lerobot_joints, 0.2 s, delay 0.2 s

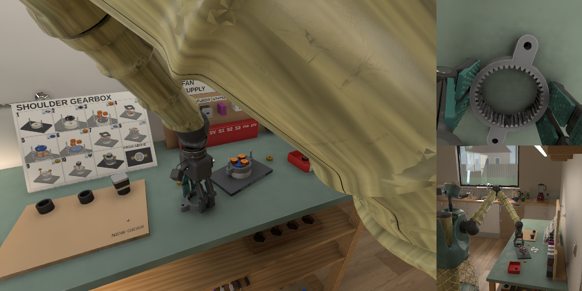R joints 131 7 -67 130 -110 46 -146, 322 -642 838, 1 0 -100, 42 -91 0, 73. Torso joints 526. Camera 365 -162 1263, -20 -86 -47, -97 24 -3
{"j1.pos": 130.8, "j2.pos": 7.3, "j3.pos": -67.0, "j4.pos": 130.2, "j5.pos": -110.3, "j6.pos": 45.8, "j7.pos": -145.5, "grip.pos": 65, "t1.pos": 526.1}

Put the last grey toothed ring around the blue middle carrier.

{"j1.pos": 132.8, "j2.pos": 3.2, "j3.pos": -72.0, "j4.pos": 129.8, "j5.pos": -116.5, "j6.pos": 50.8, "j7.pos": -141.4, "grip.pos": 57, "t1.pos": 526.2}
